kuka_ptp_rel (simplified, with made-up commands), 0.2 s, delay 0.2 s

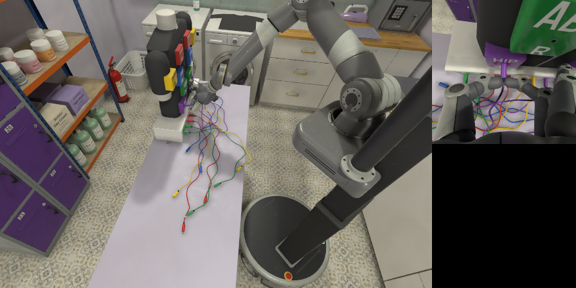R joints 17 64 42 104 46 -19 -3, 690 260 133, 47 40 -79, 72 -69 9, 1, tips 0 -14 157, 30 113 167, 0 10 159, -30 106 171. Torso joints 960. Base. Camera -99 689 887, 51 -39 -76, -58 -81 3

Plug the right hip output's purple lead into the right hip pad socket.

PTP_REL {A1 -0.04, A2 0.03, A3 -0.03, A4 -0.07, A5 0.01, A6 0.03, A7 -0.02}
GRIP(16.1)
SET_middle({middle_x 0.0, middle_y -1.2, middle_z -0.5})
SET_ring({ring_x 0.0, ring_y 2.8, ring_z -2.7})
